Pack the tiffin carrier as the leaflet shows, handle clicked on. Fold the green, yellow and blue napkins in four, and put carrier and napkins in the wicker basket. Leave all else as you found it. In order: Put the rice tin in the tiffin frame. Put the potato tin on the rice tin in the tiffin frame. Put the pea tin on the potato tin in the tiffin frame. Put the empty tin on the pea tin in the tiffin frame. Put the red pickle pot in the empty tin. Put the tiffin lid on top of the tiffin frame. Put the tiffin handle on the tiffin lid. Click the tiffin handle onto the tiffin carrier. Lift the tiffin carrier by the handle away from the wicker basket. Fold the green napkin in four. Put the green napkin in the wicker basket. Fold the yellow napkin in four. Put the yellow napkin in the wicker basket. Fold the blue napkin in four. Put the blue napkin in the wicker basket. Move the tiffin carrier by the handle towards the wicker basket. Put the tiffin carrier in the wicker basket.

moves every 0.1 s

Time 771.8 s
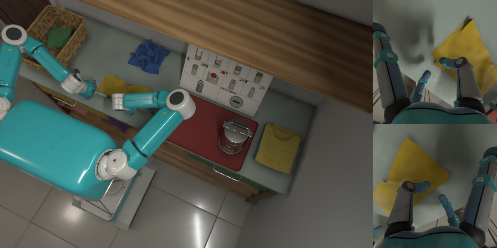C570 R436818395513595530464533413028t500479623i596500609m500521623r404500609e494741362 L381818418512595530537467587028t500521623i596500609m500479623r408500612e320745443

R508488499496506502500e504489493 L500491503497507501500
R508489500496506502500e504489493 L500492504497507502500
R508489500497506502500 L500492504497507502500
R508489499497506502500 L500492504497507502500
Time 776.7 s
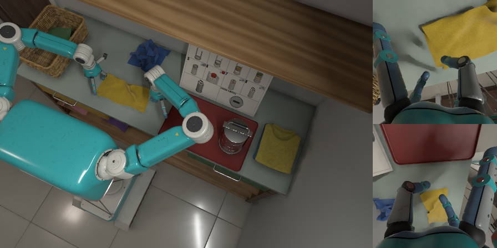C570 R469794393500600500404500473028t500479623i596500609m500521623r404500609e509728334 L387812433501600500600499497036t500525623i596500609m500475623r408500612e317741443

L503504500500507500500
L503505500500507500500
L503505500500508500500
L502504499501508500500
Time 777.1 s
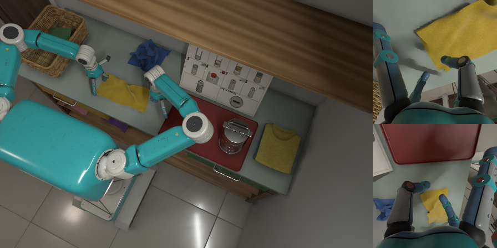C570 R469794393500600500404500473028t500479623i596500609m500521623r404500609e509728334 L389815433500600500599500486036t500525623i596500609m500475623r408500612e319743443

R500498499 L503504499501508500500
L503505499500508500500
L503505500500507500500
L502505500500507499500
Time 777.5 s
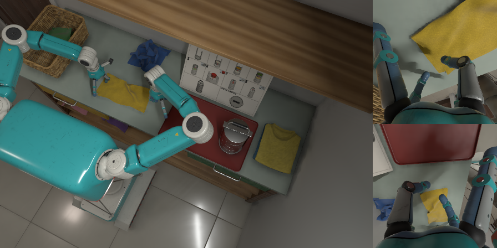C570 R469794393500600500404500473028t500479623i596500609m500521623r404500609e509728334 L390818433500600500597500475036t500525623i596500609m500475623r408500612e321745443

L503506499500508499500
L503508499500508500500
L502509500500507500500
L501509500500506500500
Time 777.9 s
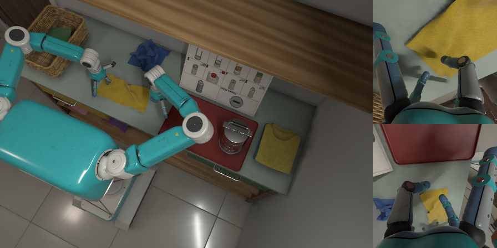C570 R469794393500600500404500473028t500479623i596500609m500521623r404500609e509728334 L391822434501600500593499464036t500525623i596500609m500475623r408500612e322747443

L501509500500505500500e503504500
L501507500500504500500e503503500
L501505500500503500500e502503500
L501503499500502500500e501503500
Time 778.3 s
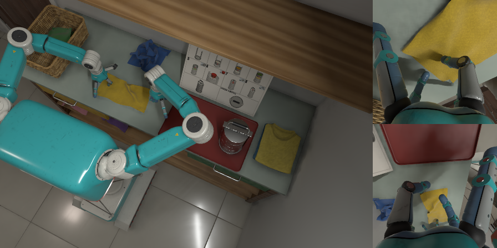C570 R469794393500600500404500473028t500479623i596500609m500521623r404500609e509728333 L392825434500600500591500459036t500525623i596500609m500475623r408500612e323749443

L500501499e500501500
hold
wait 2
L500500499
L500502499
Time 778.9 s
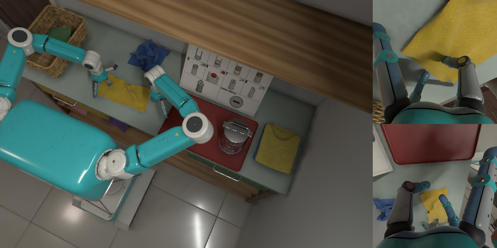C570 R469794393500600500404500473028t500479623i596500609m500521623r404500609e509728333 L392826434500600500591500458036t500525623i596500609m500475623r408500612e323749443

L499504499
L499504500
L500503500
L500502499
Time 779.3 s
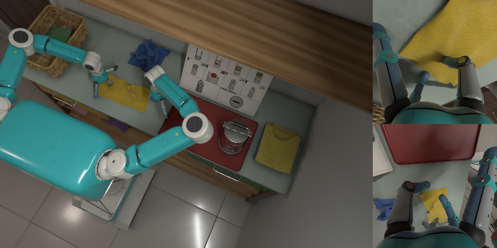C570 R469794393500600500404500473028t500479623i596500609m500521623r404500609e509728333 L392828434500600500591499458036t500524623i596500609m500475623r408500612e324750443

Lm500500501
hold
Lt500498499m500503499
Lt500494498i498500502m500509497r498500498
Lt500489496i495500504m500516494r501500500
L500501499t500482492i494500505m500525487r502500502
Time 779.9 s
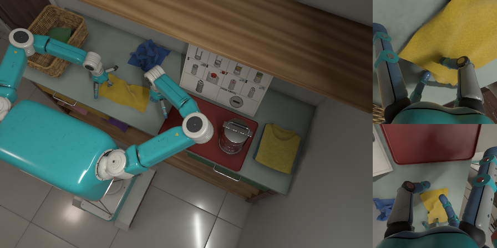C570 R469794393500600500404500473028t500479623i596500609m500521623r404500609e509728334 L392828434500600500591499458024t500519621i595500610m500482620r409500613e324751443

L501500499t500478487i494500505m500530480r503500502
L502499498t500482489i495500504m500523484r503500502
L503498498t500487493i495500504m500516490r503500502
L503498498i495500503r505500503
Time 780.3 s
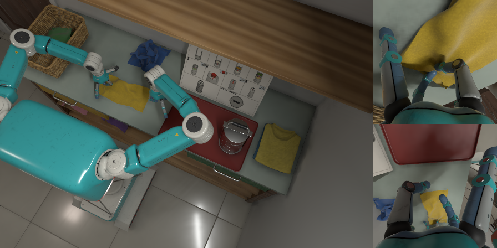C570 R469794393500600500404500473028t500479623i596500609m500521623r404500609e509728333 L393828433500600500591500458000t500508617i588500615m500496614r413500616e325751443

L502498498t500486492m500517489r505500503
L502499498t500484490i498500501m500519487
L502499498t500482489i496500503m500520486r504500502
L502499498t500480487i494500503m500522484r504500502
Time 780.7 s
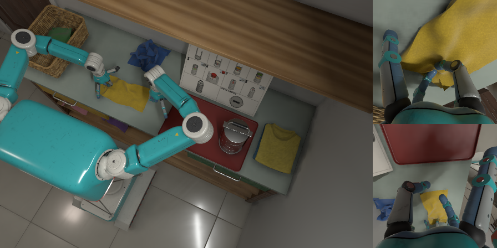C570 R469794393500600500404500473028t500479623i596500609m500521623r404500609e509728333 L394828433500600500591500458000t500508619i585500617m500496616r418500619e326751443

L502499498t500479486i496500502m500523483r504500502
L503499498i499500500m500524482r504500502
Lt500479484i498500501m500525480
L503500498t500478484i497500502r503500501
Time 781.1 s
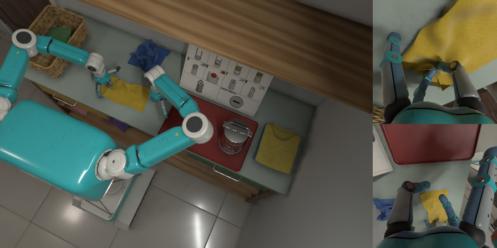C570 R469794393500600500404500473028t500479623i596500609m500521623r404500609e509728333 L395828432500600500591500458000t500508621i580500620m500496618r422500621e327751442

L503500498i496500502
L503500498i498500501
L502500498m500526478r501500500
Lt500479483i499500500
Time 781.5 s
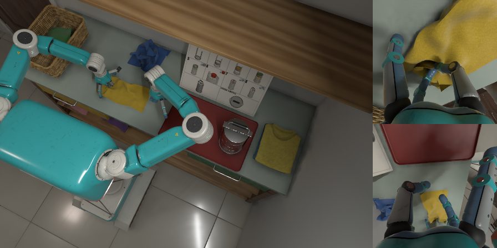C570 R469794393500600500404500473028t500479623i596500609m500521623r404500609e509728333 L396828432500600500591500458000t500507621i577500622m500495618r425500622e328751442

L501500499
hold
Li499500500
hold
L499499499
L498498500
L498497501
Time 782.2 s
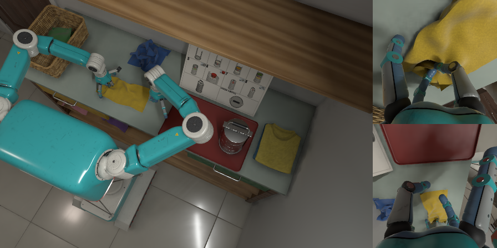C570 R469794393500600500404500473028t500479623i596500609m500521623r404500609e509728333 L396828432500600500591500458000t500507621i575500622m500495618r425500622e328751442

L498495501501500500500
L498495500502500499500
L498497499503500499500
L499498499503500499500
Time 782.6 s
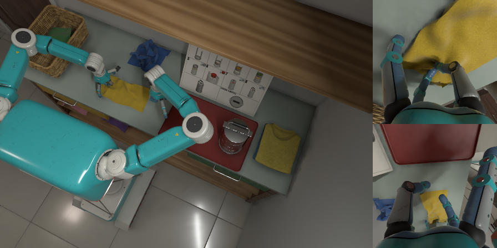C570 R469794393500600500404500473028t500479623i596500609m500521623r404500609e509728333 L395827432501600502591500458000t500507621i575500622m500495618r425500622e327750442

L499499499503500499500
L499499499504500498500
L499499499504500498500
L499498500503500499500
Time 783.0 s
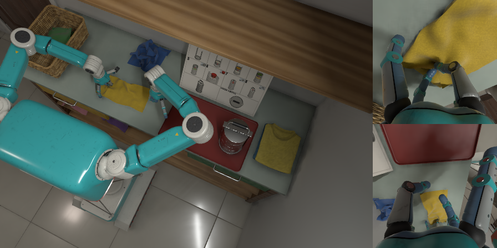C570 R469794393500600500404500473028t500479623i596500609m500521623r404500609e509728333 L395827432504600508591500458000t500507621i575500622m500495618r425500622e326749442

L499498499503500499500
L500499499504500498500
L500499499504500498500
L499499499503500498500
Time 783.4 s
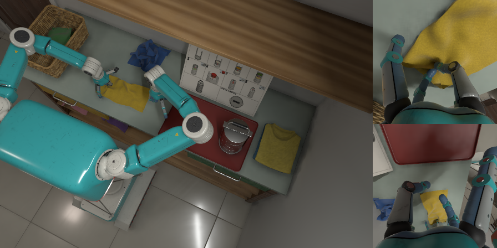C570 R469794393500600500404500473028t500479623i596500609m500521623r404500609e509728333 L395826432506599512591500458000t500507621i575500622m500495618r424500621e326749442

L499500499503499499500
L499501499504499499500
L499501499504500498500
L499502498505500498500
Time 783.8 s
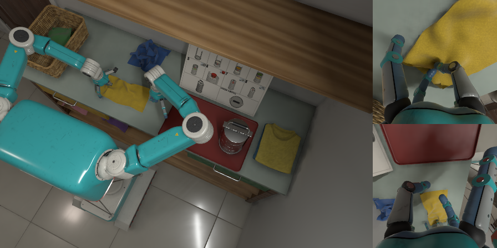C570 R469794393500600500404500473028t500479623i596500609m500521623r404500609e509728333 L395826433508598516591500459000t500507621i575500622m500495618r423500621e325748443

L499503499505500498500
L499504498505500498500
L499505498505500498500r502500501
L498505498506500498500
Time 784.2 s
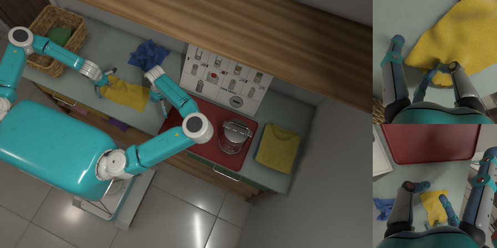C570 R469794393500600500404500473028t500479623i596500609m500521623r404500609e509728334 L395825433510598520591499458000t500507621i575500622m500495618r422500620e325747442

L498506499506499498500
L498507499506499498500r502500501
L498508498507500497500r502500501
L498508498507500497500r502500501
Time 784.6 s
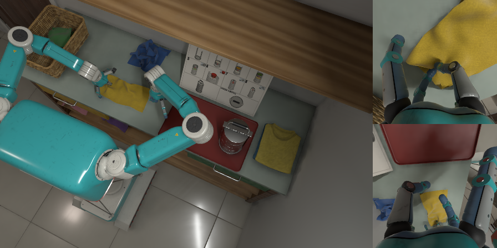C570 R469794393500600500404500473028t500479623i596500609m500521623r404500609e509728334 L395824433512596524591499458000t500507621i575500622m500495618r420500619e325747442

L498509498507499497500r501500501
L498510498508499497500
L498511498508499497500r501500501
L497512498508499497500
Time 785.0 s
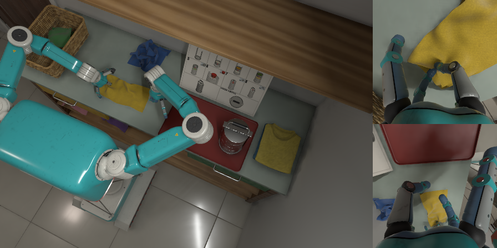C570 R469794393500600500404500473028t500479623i596500609m500521623r404500609e509728334 L395823433514595527591499458000t500507621i575500622m500495618r419500618e325746442

L497512498509499497500
L497513498509499497500
L497514498509499497500r501500501
L497515499510498497500e506510500
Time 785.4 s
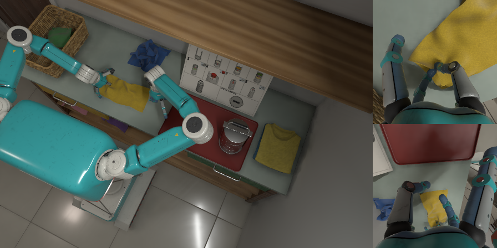C570 R469794393500600500404500473028t500479623i596500609m500521623r404500609e509728334 L395822433516594531591499458000t500507621i575500622m500495618r419500618e325746442

L497516499510498497500e507509500
L497516499510499496500r501500501
L497517499511499496500r501500501
L497518499511498496500
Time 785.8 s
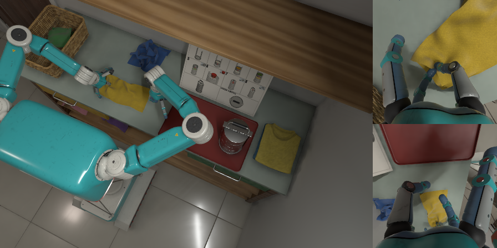C570 R469794393500600500404500473028t500479623i596500609m500521623r404500609e509728334 L395822433517592535591499458000t500507621i575500622m500495618r417500617e325745442

L497519499511498496500r501500501
L500500500500500500500r501500501
Lr501500501
L502499503505499498500r501500501
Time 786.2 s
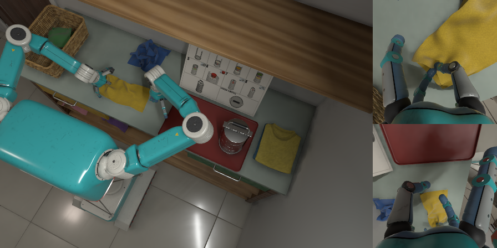C570 R469794393500600500404500473028t500479623i596500609m500521623r404500609e509728333 L395822433516593532590499457000t500507621i575500622m500495618r417500617e325744442

hold
hold
L500499500
Lt500487490i506500497m500517487r498500499
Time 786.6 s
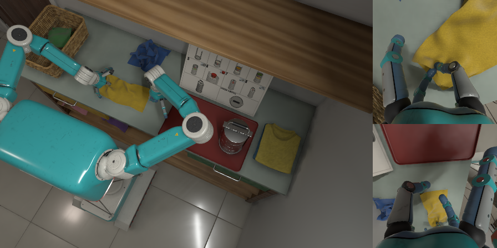C570 R469794393500600500404500473028t500479623i596500609m500521623r404500609e509728333 L395822433517592535591499458000t500507621i575500622m500495618r417500617e325744442

L500499500t500504498i512500494m500496499r495500497
Lt500517502i516500491m500481505r491500495
Lt500519502m500477505r491500494
Lt500516503i511500492r492500494
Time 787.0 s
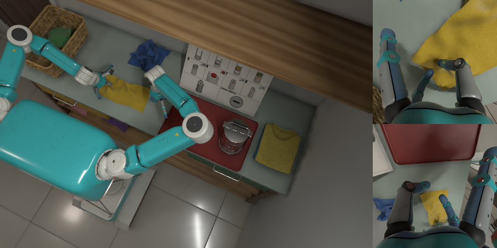C570 R469794393500600500404500473028t500479623i596500609m500521623r404500609e509728333 L395822433518592535591499458022t500520622i589500614m500484621r410500613e325744442

Lt500506501i507500494m500490502r493500495
Lr494500495
Lr497500498
Li503500497
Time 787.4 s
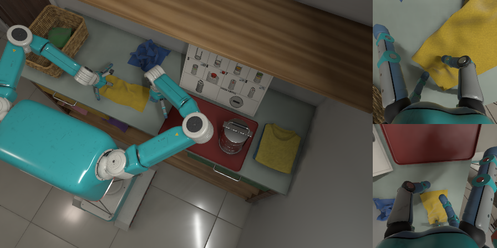C570 R469794393500600500404500473028t500479623i596500609m500521623r404500609e509728333 L395822433518592535591499458038t500526623i594500611m500474623r403500608e325744442

Li503500497
hold
hold
L499499500499500500500
L499498500498500501500
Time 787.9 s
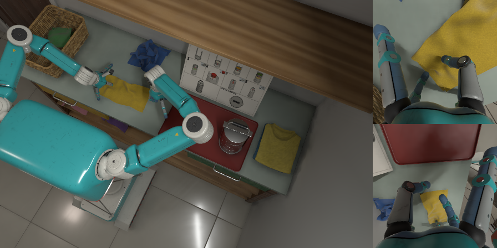C570 R469794393500600500404500473028t500479623i596500609m500521623r404500609e509728333 L395822433518592535591499458038t500526623i593500611m500474623r403500608e325744442

L499498500496500502500
L499498500495500502500
L499498500495500502500
L498498500494500502500
